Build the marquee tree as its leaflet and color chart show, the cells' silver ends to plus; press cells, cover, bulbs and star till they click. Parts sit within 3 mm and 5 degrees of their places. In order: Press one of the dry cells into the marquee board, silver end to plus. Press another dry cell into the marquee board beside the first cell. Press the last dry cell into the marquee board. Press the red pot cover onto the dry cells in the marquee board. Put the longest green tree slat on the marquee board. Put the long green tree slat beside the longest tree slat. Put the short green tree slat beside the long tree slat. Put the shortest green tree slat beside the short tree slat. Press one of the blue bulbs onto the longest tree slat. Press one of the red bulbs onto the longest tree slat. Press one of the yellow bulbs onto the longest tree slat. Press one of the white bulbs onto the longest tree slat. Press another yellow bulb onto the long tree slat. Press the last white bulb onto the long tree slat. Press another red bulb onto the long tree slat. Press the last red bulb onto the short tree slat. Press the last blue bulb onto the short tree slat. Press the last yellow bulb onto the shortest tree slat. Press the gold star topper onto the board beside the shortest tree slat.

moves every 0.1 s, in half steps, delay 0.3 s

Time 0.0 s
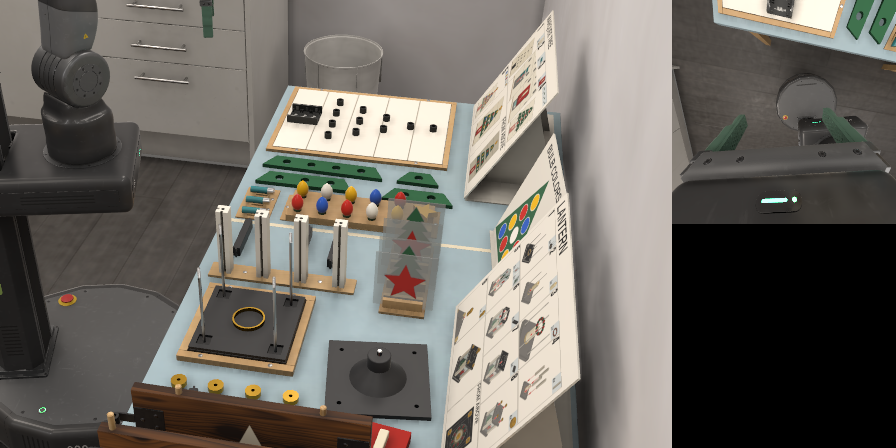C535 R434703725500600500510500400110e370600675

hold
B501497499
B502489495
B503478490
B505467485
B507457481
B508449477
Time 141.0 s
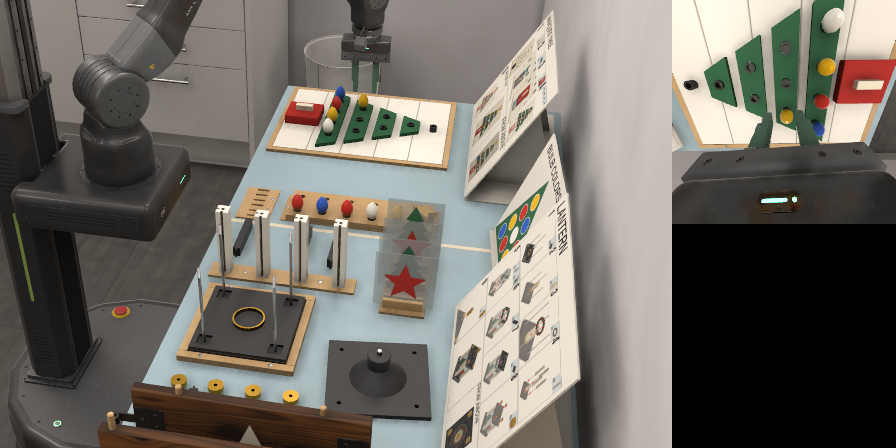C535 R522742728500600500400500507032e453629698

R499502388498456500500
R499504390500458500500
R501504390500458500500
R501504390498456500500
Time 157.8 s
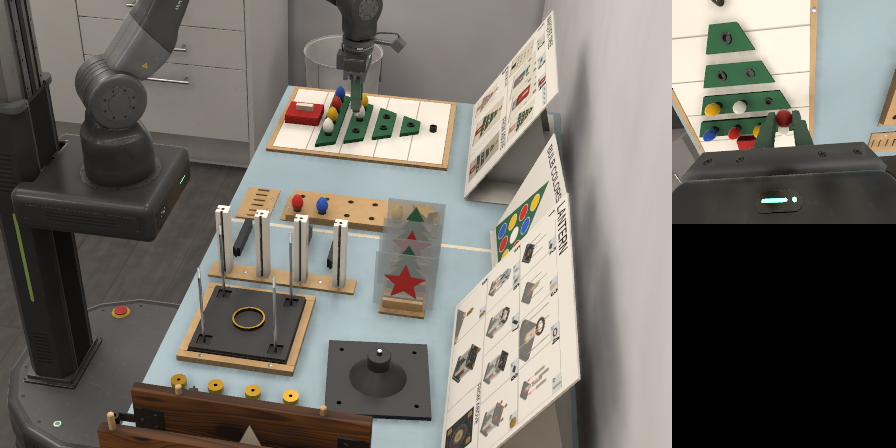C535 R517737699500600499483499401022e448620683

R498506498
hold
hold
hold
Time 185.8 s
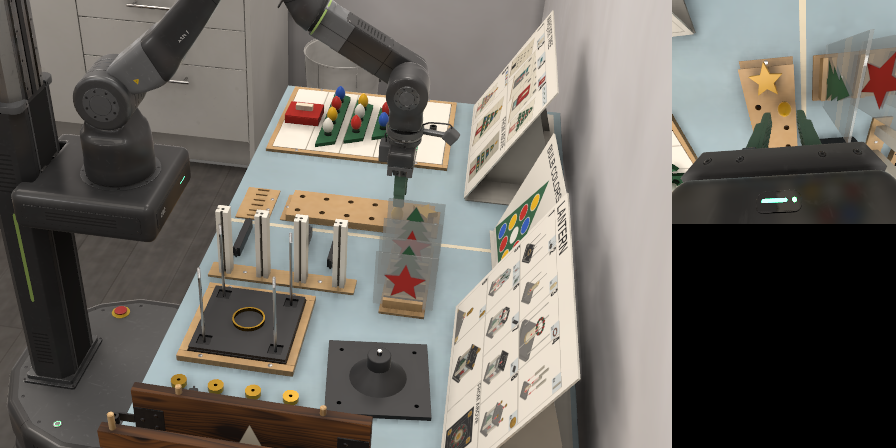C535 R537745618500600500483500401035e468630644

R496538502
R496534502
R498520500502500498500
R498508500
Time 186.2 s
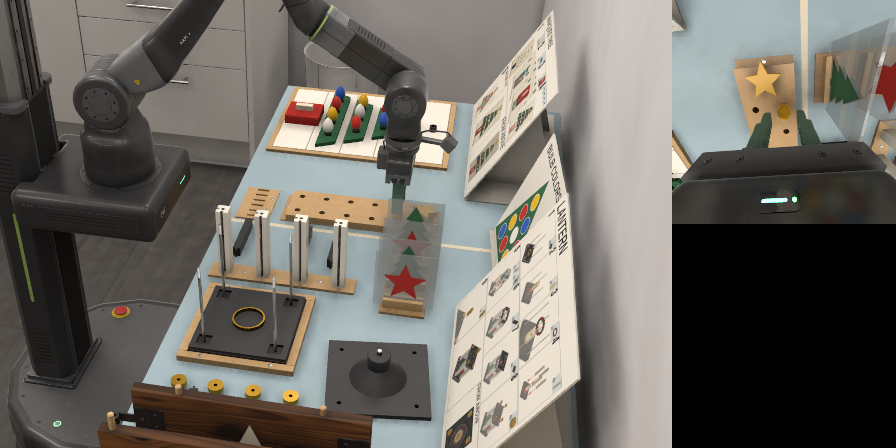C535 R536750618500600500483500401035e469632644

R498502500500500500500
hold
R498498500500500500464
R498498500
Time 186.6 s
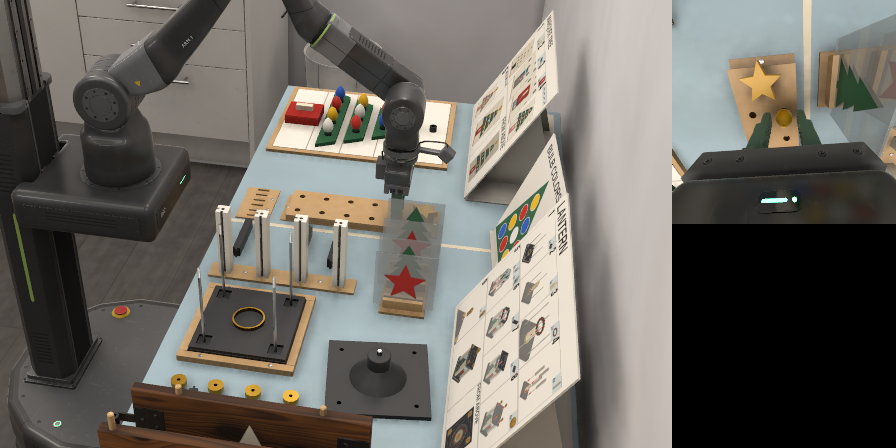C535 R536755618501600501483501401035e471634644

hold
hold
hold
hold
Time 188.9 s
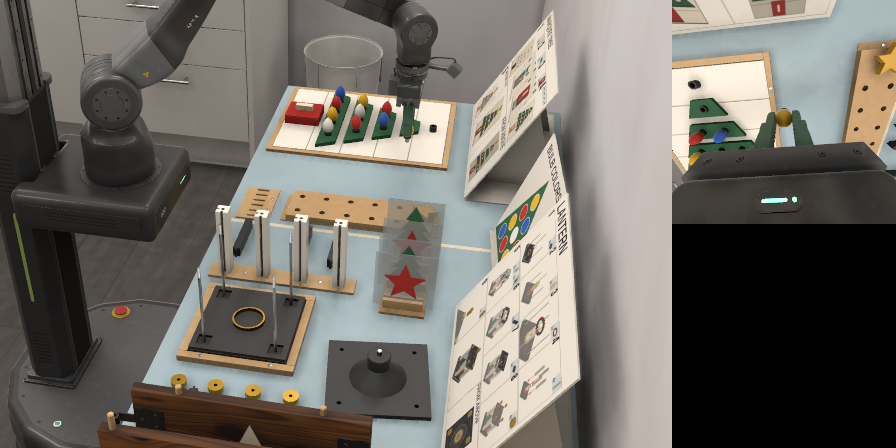C535 R544737675500600500483500401022e465629672

R513500606
R512516594
R508532576
R505538544
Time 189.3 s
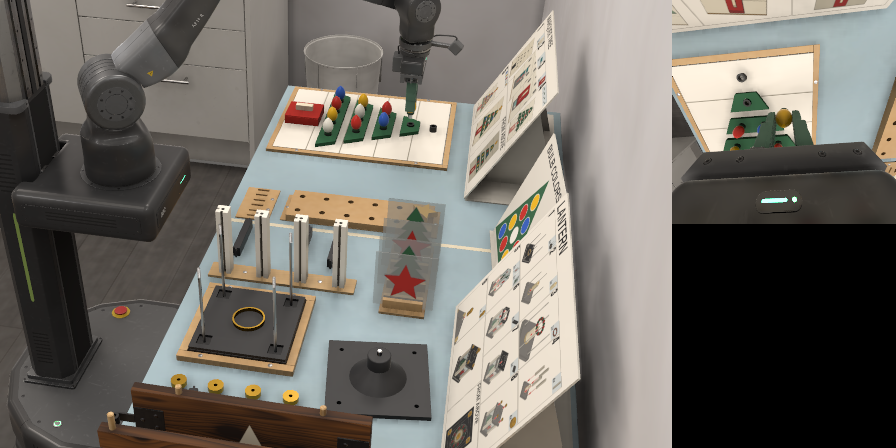C535 R547736699500600500483500401022e466634684

R502532518
R498516502
hold
R498498498
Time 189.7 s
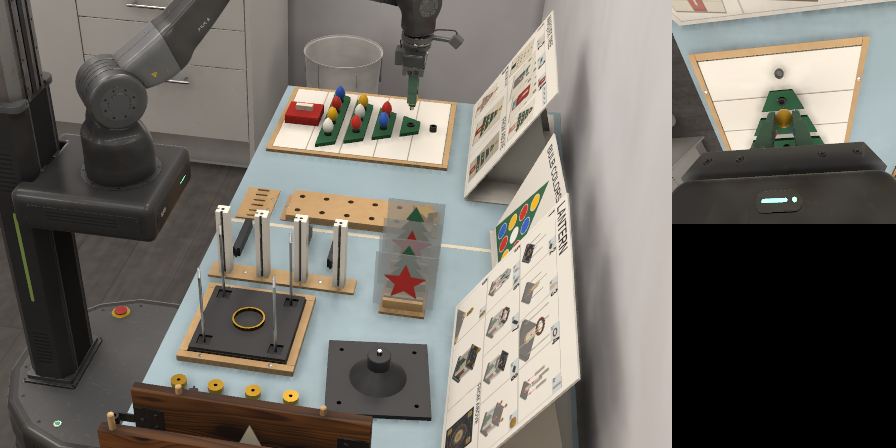C535 R549742716500600500483500401022e469641693

hold
hold
hold
R498496496
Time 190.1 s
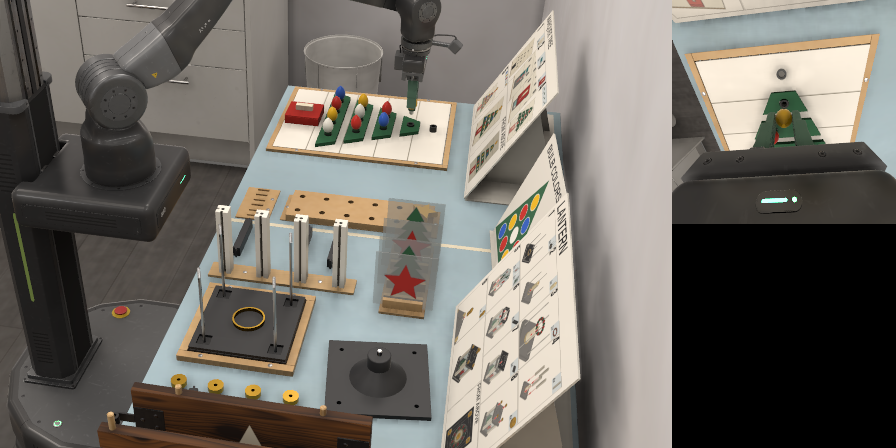C535 R549744716500600501483501401022e470642693

hold
hold
hold
R496510498
R496524498
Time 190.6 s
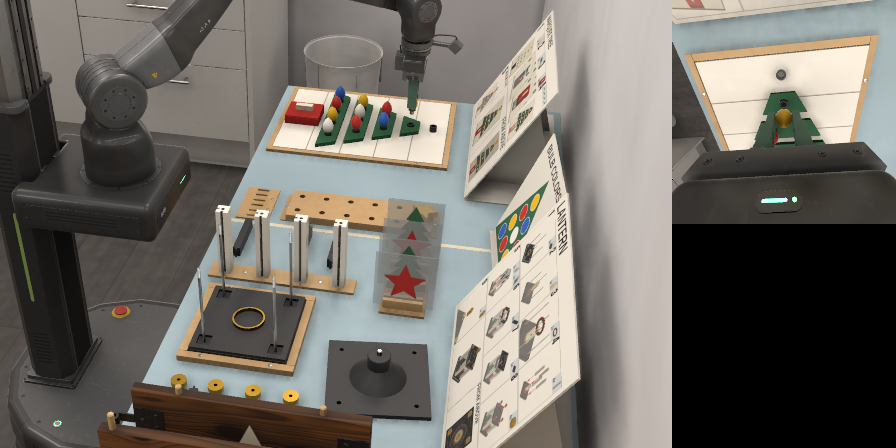C535 R549744716500600501483501401022e470642693

R498530500
R498528500
R496524498
R498520498
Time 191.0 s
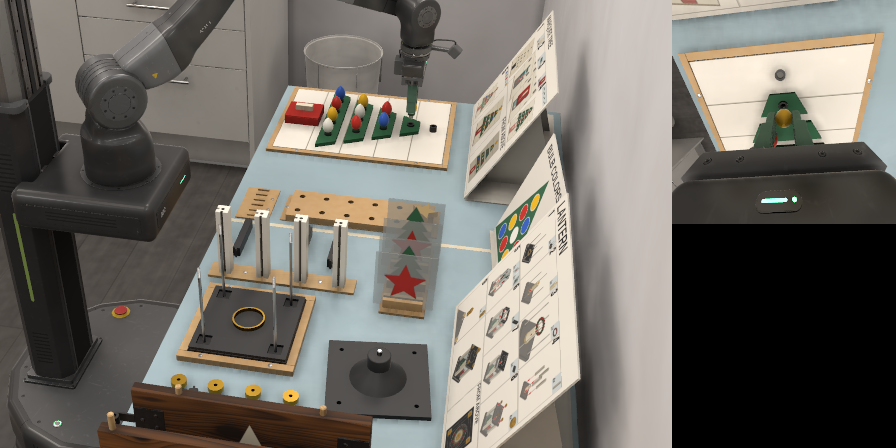C535 R549748716500600501483501401022e470643694

R498518498
R498518498
R498520498
R498524498
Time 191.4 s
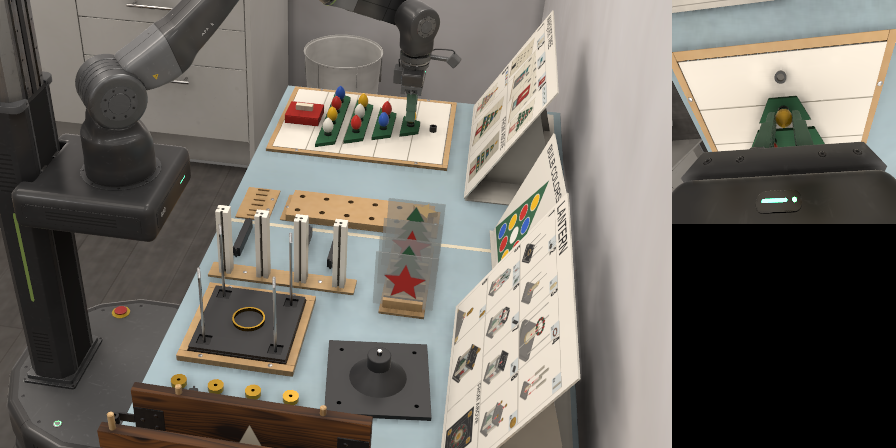C535 R549753716500600501483501401022e472646695

R498524496
R498522496
R496508496
R496496496
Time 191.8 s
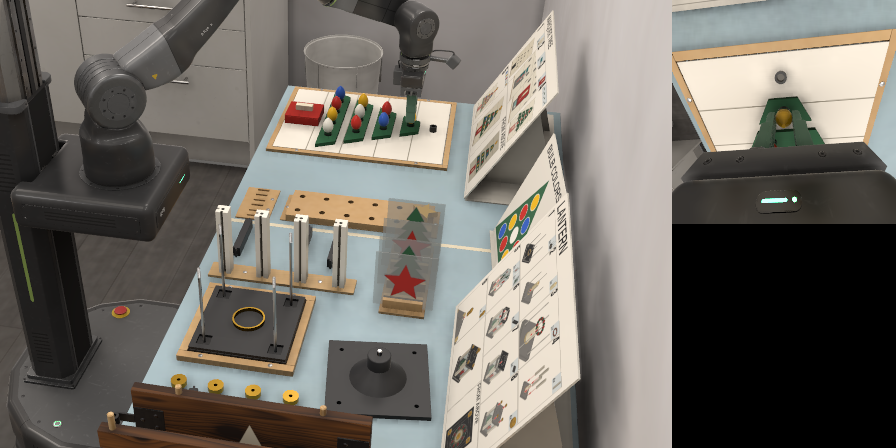C535 R549753716501600501483501401023e473646695

R496492496
hold
hold
R498492496498500500510
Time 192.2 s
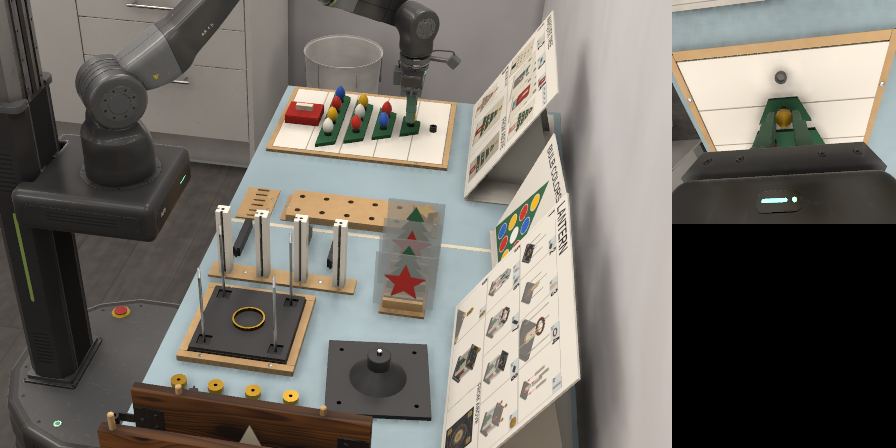C535 R549753716501600501483501401022e472646695

hold
hold
R498492496500500500500
hold
hold
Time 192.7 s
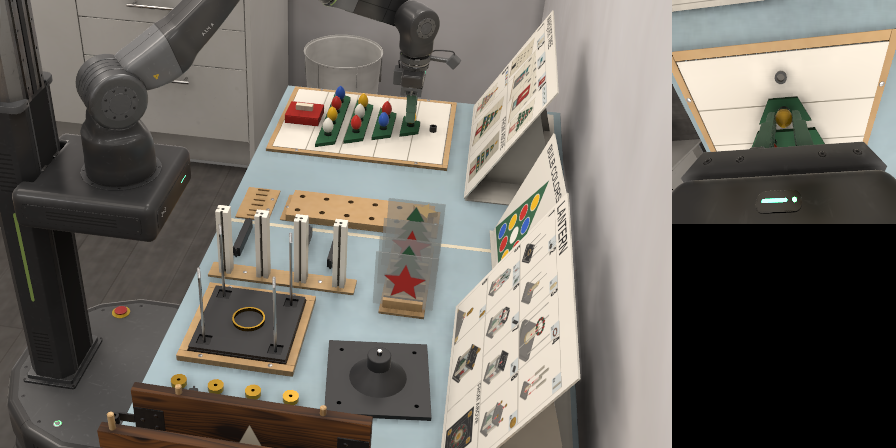C535 R549753716500600500483501401022e472646695

R498490500
R498474500
R498456486500502500500
R497446464500504500500
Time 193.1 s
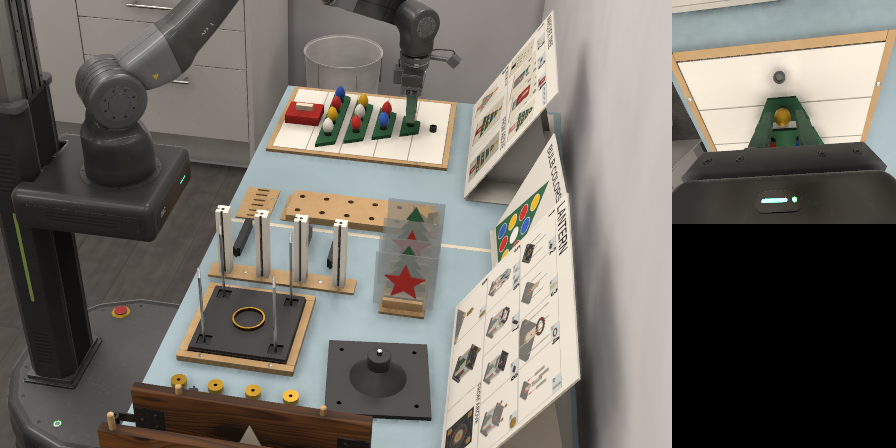C535 R549752716500600501483501401032e472645694

R498452434500506500500
R498472408500508500500
R501490392500510500527
R501500388500512500500
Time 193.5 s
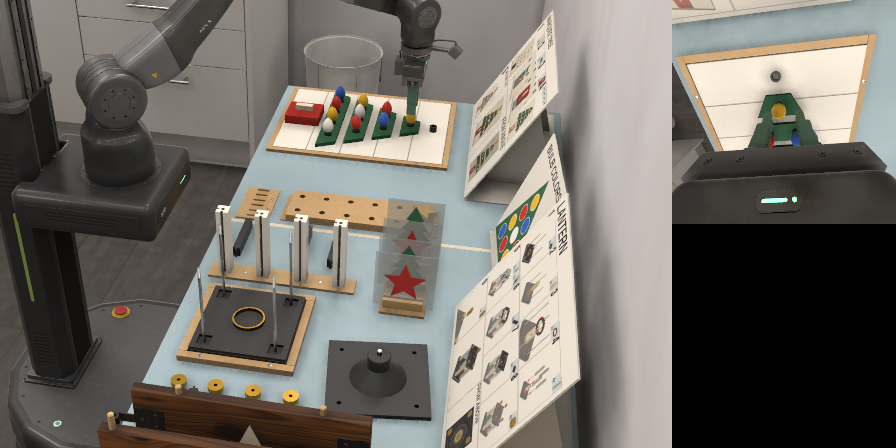C535 R549744712500600500482500402032e470641692

R501504388500512500500
R499504388498510500500
R499504388498510500500
R501504390500510500500
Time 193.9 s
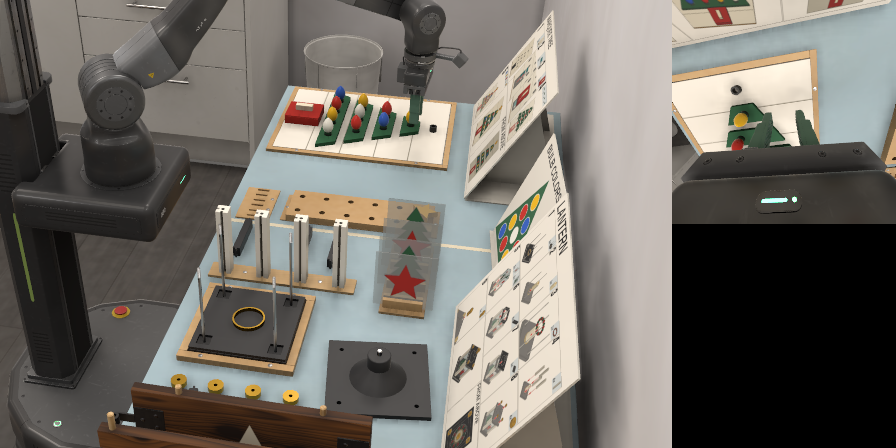C535 R549741691500600501475501403032e469636680

R501506390500510500500
R499506388498512500500
R499506388498512500500
R501506388500510500500
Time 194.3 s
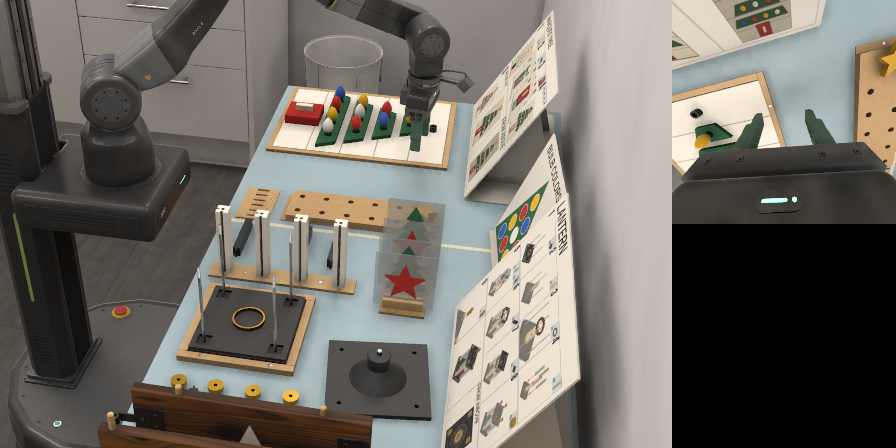C535 R550743667500600501467501406059e471634669

R501504392500510500500
R499504396498510500500
R498504414498508500500
R499502442500506500500
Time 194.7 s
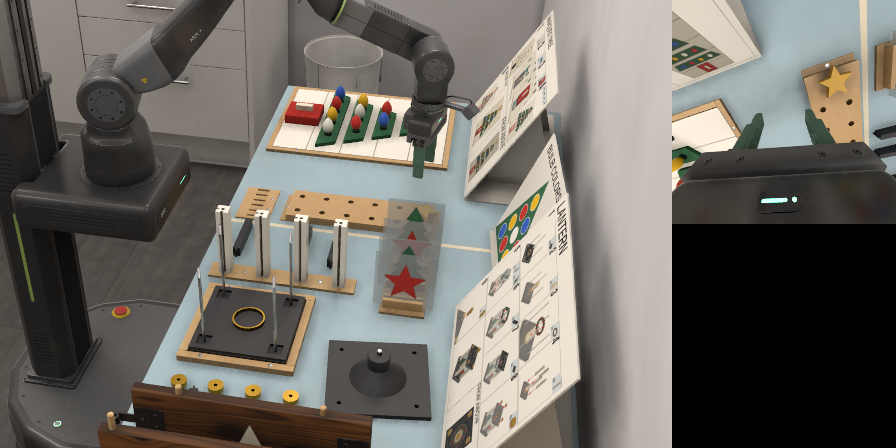C535 R550744643500600500459500409059e473635657

R501500468
hold
hold
hold
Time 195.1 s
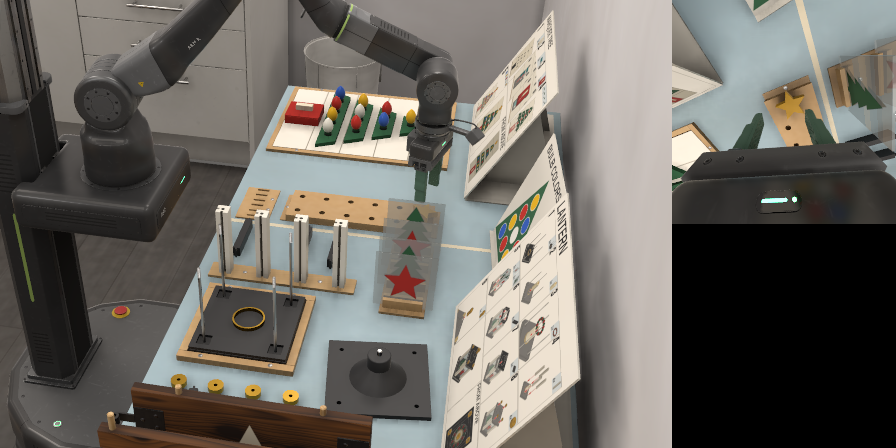C535 R551745626500600500454500411059e475638647

hold
hold
R498498502
hold
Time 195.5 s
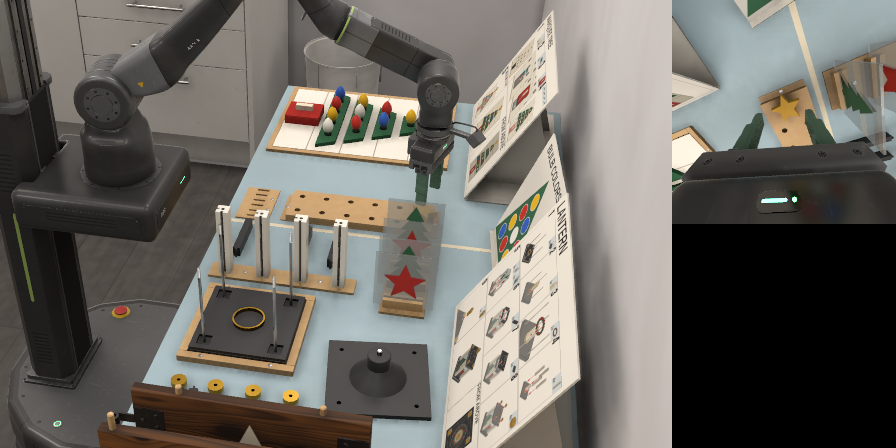C535 R551745623500600500454500411059e475638647

R498500502
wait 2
R494510502
R492522502
R494538502
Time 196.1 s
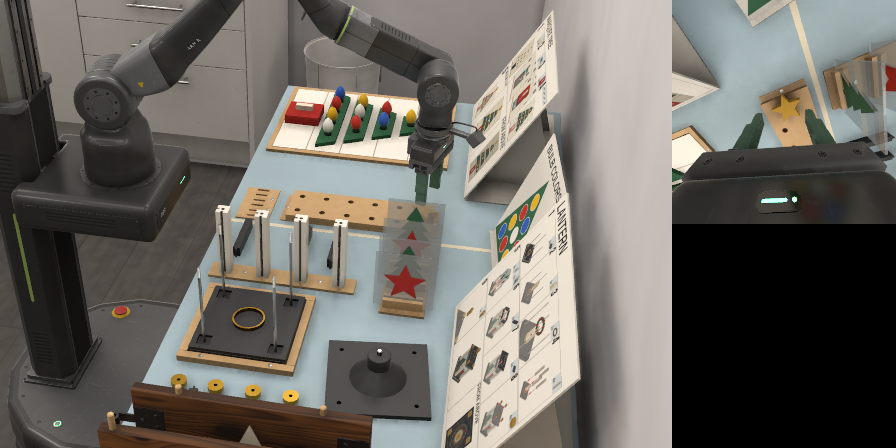C535 R551746623500600500454500411059e475638647

R498546500
R498538500
R498522500
R498510500
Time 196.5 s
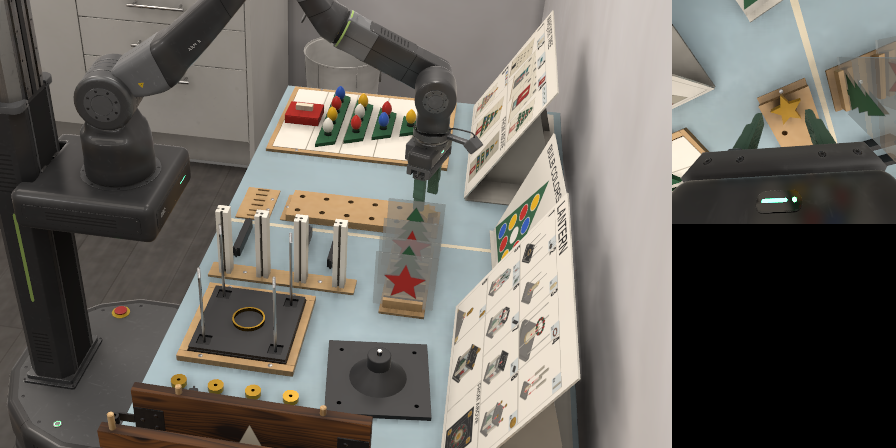C535 R550750624500600500454500411059e477640647

hold
R498498500
R498498500500502500460
R498498500500502500460
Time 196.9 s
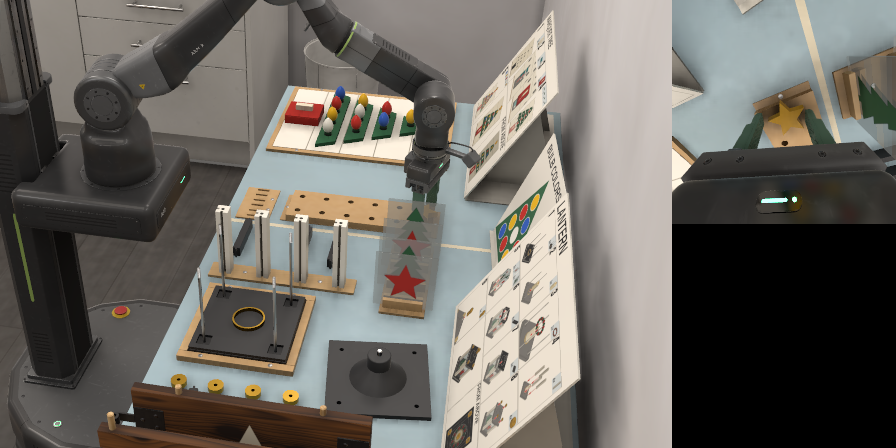C535 R550756624500600500454500411059e479642647

R498498500500500500460
hold
R498498500498500498460
R498500500498500498490
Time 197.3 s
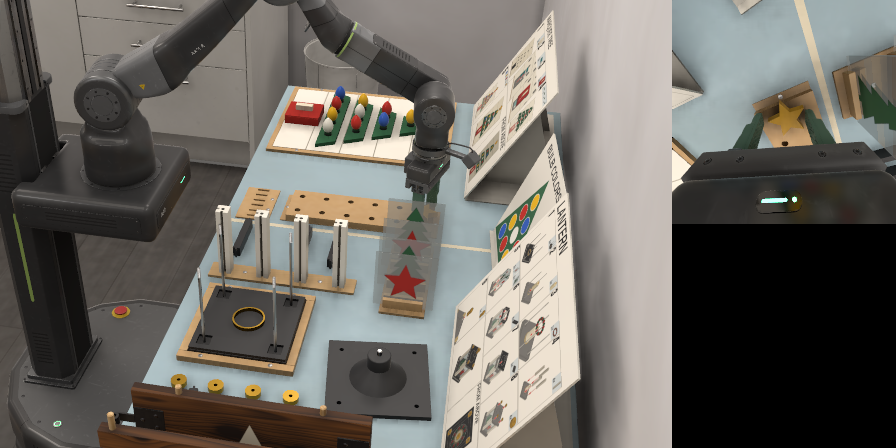C535 R550757624500600500453500412059e479643647

R498498500500500500490
R500498500500500500490
R500500500500500500500
hold
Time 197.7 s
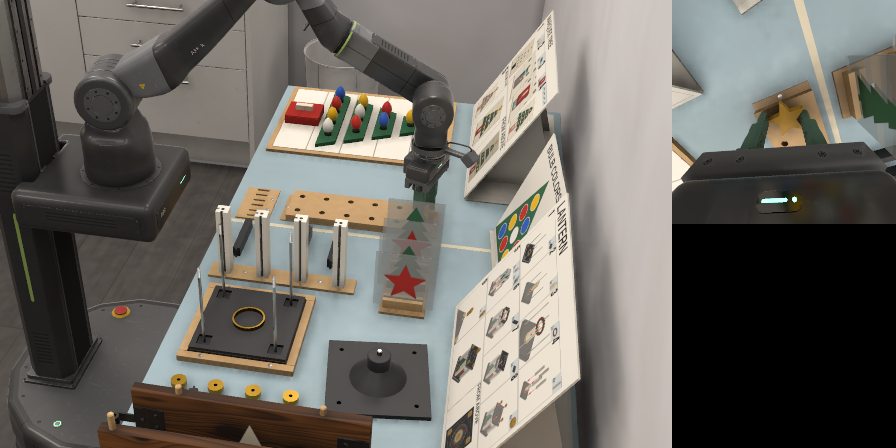C535 R550757624500600499453500412045e479642647

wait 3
R498484500
R498466504
R500448518
R503440538
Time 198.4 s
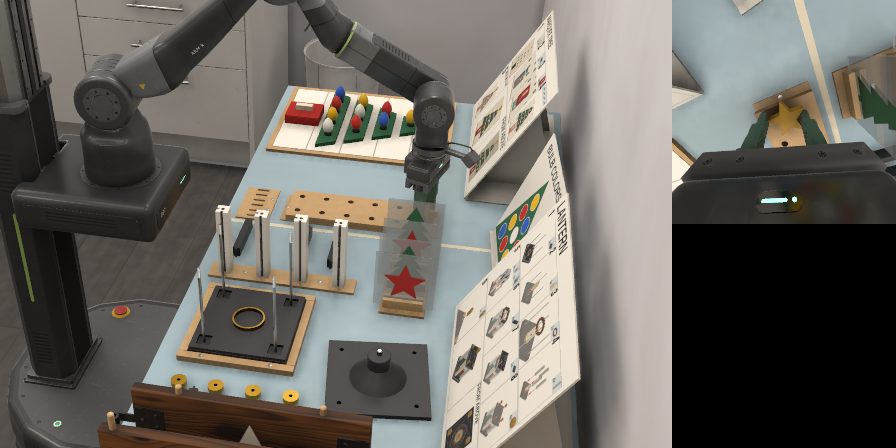C535 R550757623500600499453500412045e479642647

R508446566
R512462590
R513478602
R515486604
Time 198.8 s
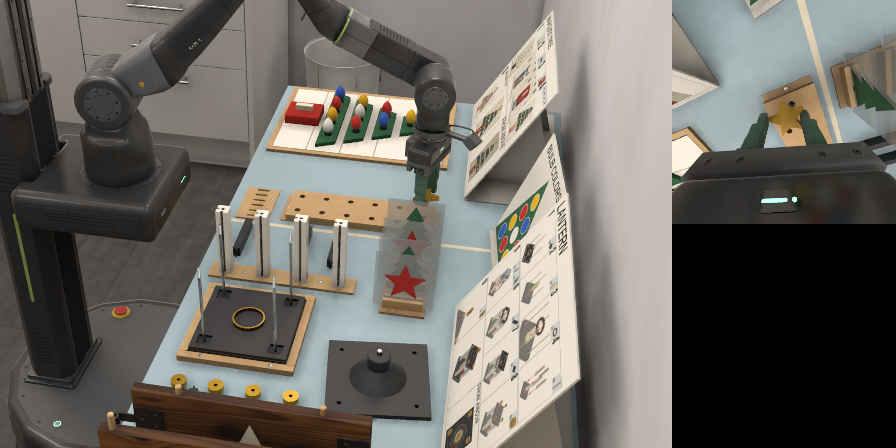C535 R550747627500600499453500412045e475638649

R515490604
R513492604
R513492602
R513490602
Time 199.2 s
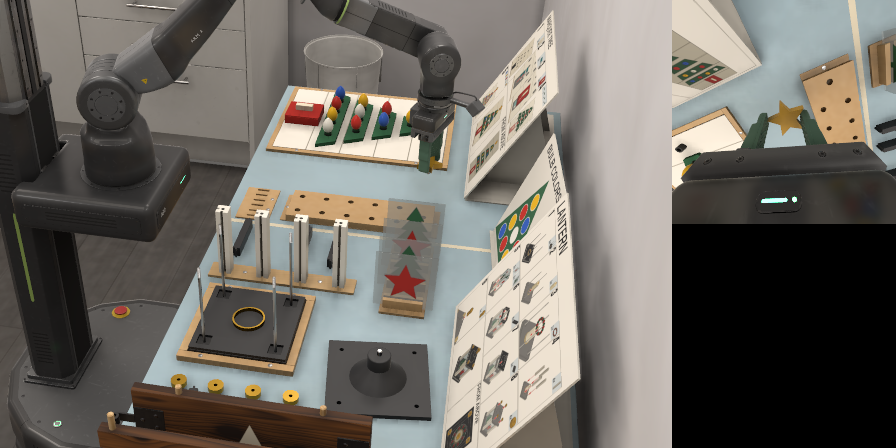C535 R554741648500600499453499412045e474636660

R513490602
R513490602
R513490602
R513492604
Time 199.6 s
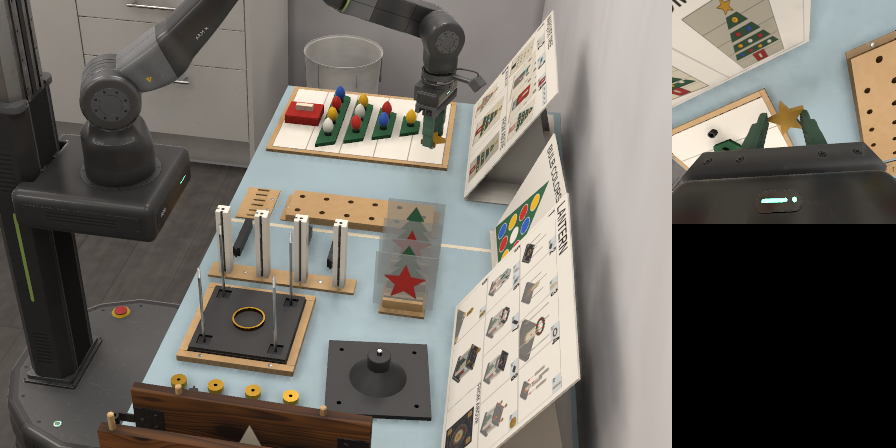C535 R557740671500600499453499412045e474638671

R513496602
R513502600
R510518586
R508534568
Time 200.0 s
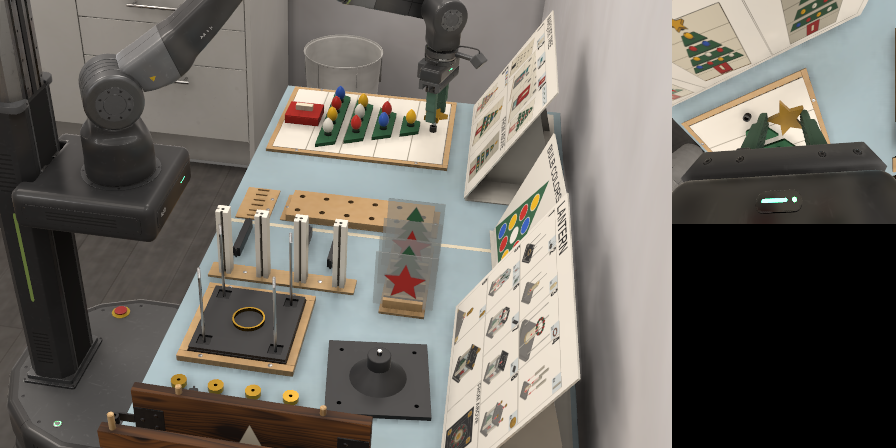C535 R560738694500600499453499412045e475643682

R505536538
R502530514
R498514500
hold
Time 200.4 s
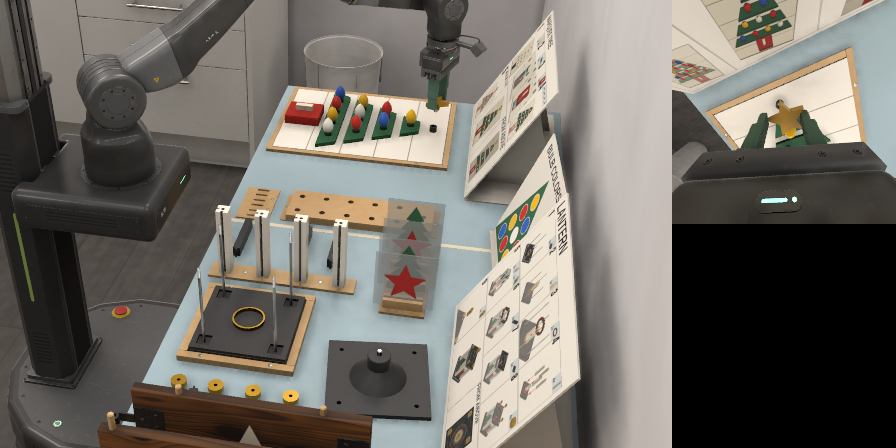C535 R563742713500600499453499412045e478652693

hold
R498498500
R498500500
R494510500
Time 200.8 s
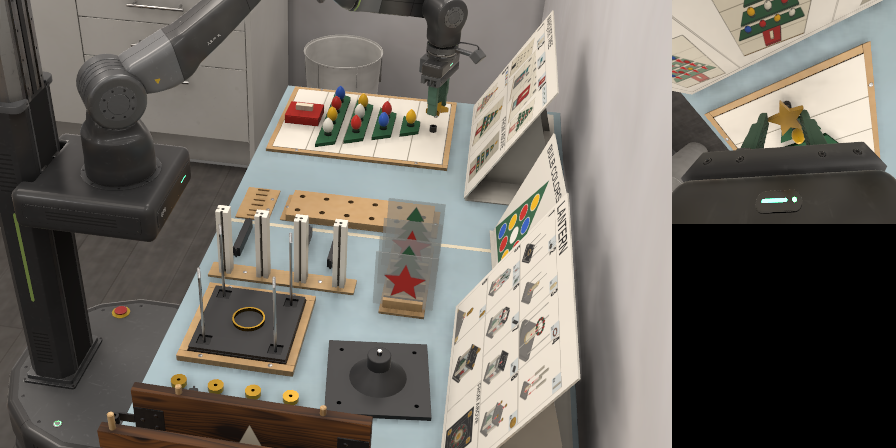C535 R563746715500600499453500412045e479655694

R492520498500498500500
R494526500
R498526500
R498524498
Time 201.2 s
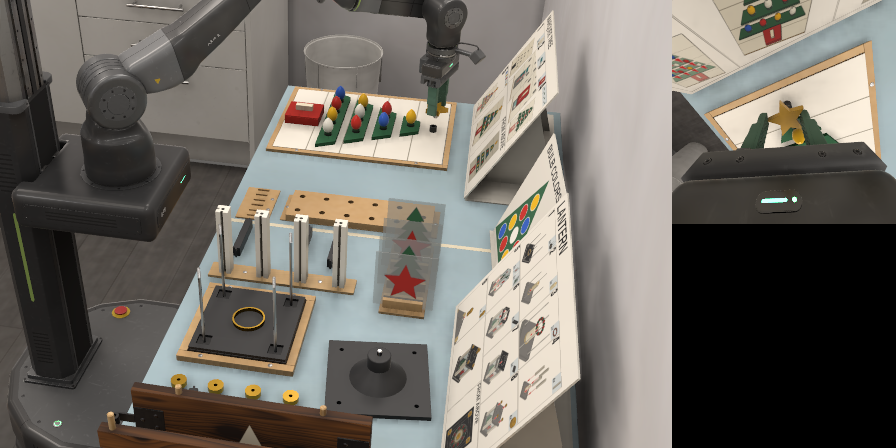C535 R563747715500600499453499412045e479655694

R498518498
R498518498
R498522500
R498526498
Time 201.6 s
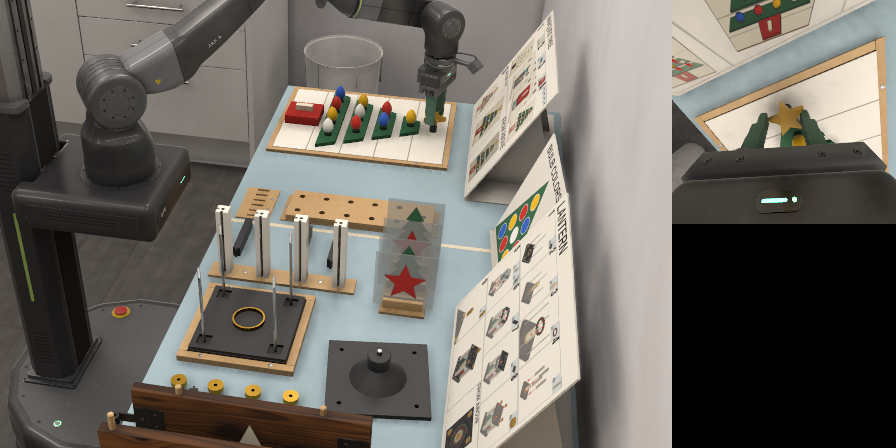C535 R563753715500600499454499411045e480657695

R498534498
hold
R498530500
R496514500
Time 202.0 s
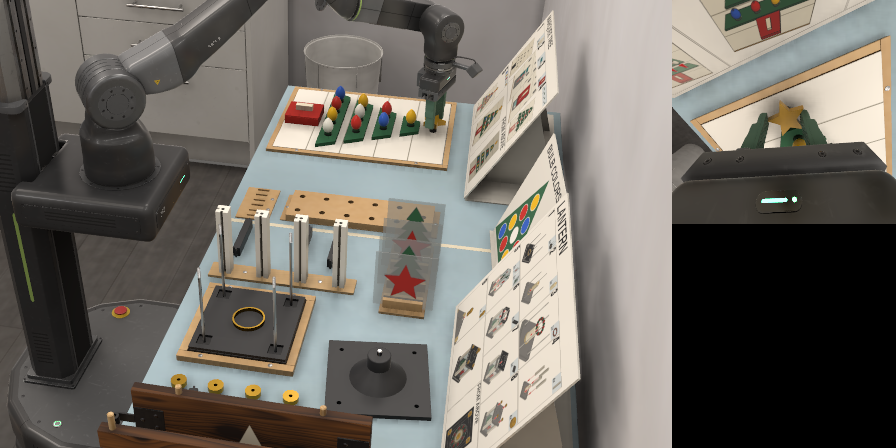C535 R563755715500600499454500411045e481658695

R496496500
R496492500
hold
hold
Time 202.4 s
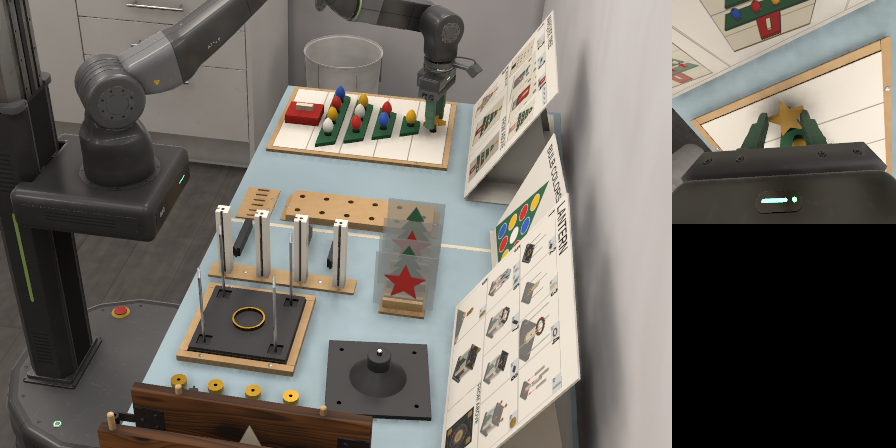C535 R563755715501600499454500411045e480658695

R498492498500500500510
R498492498500500500509
hold
hold
